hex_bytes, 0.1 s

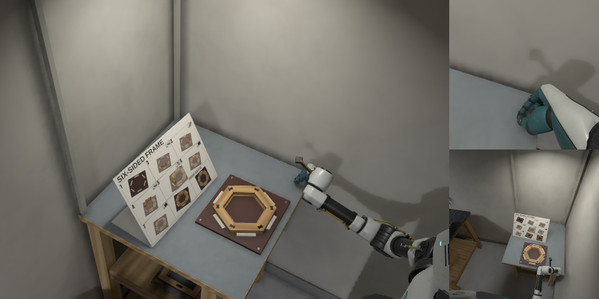R 398 1367 1239, -41 88 23, 50 0 87, 0, tips 15 38 124, 16 56 125, 6 43 71, -10 40 63, -21 39 57. Base. Camera 1390, 5 70 71, 100 -7 0

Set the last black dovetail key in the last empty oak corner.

88178474E7FD80E789FFF800800800800800800800800800800800800800800800800800800
